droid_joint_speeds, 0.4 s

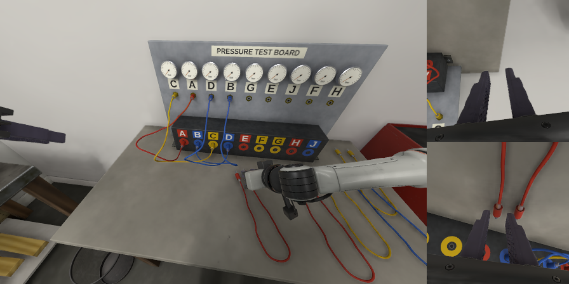R joints 86 52 -110 134 -150 70 -91, 466 -162 37, 64 9 -76, -14 99 0, 26. L joints 116 90 -87 131 -97 82 -139, 442 369 264, 64 -1 -77, 0 100 0, 26. Torso joints 361. Base. Head -4 42. Camera 153 -6 487, 74 -5 -67, -7 -100 0

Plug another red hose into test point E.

[-0.10, -0.05, -0.04, -0.13, -0.11, -0.08, 0.02, 0.79, 0.00, 0.00, 0.00, 0.00, 0.00, 0.00, 0.00, 0.79, 0.000, 0.000, 0.000, 0.000, 0.00, 0.00]
